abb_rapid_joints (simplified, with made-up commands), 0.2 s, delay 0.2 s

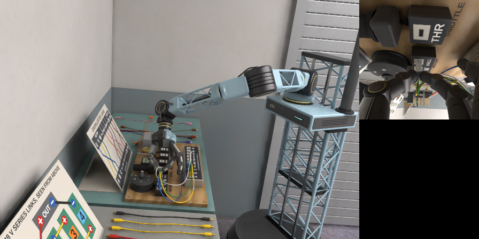R joints -32 81 -62 90 -67 -86 -40, 850 87 905, 25 58 -77, -92 39 -1, 2, tips 0 -15 176, 30 81 178, 0 10 176, -30 81 178. Torso joints 625. Base. Camera 1379 1370 1612, -40 -86 -32, -91 40 8
MoveAbsJ [-32.0,80.6,-62.0,90.2,-67.0,-85.6,-40.3], v10, fine, tool0;
g_MoveTo 1.6;
Set_thumb [0.0,-15.3,175.8];
Set_index [30.3,80.7,177.9];
Set_middle [0.0,9.7,175.7];
Set_ring [-30.3,80.6,177.9];
Set_torso [624.8];
Set_base [0.0,0.0,0.0];

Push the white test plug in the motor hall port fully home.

MoveAbsJ [-31.9,80.9,-61.7,90.0,-67.0,-85.3,-40.1], v20, fine, tool0;
g_MoveTo 0.0;
Set_thumb [0.0,-9.0,175.5];
Set_index [30.3,80.8,177.9];
Set_middle [0.0,-3.9,168.8];
Set_ring [-30.3,81.5,178.1];
Set_base [-0.1,0.0,0.0];
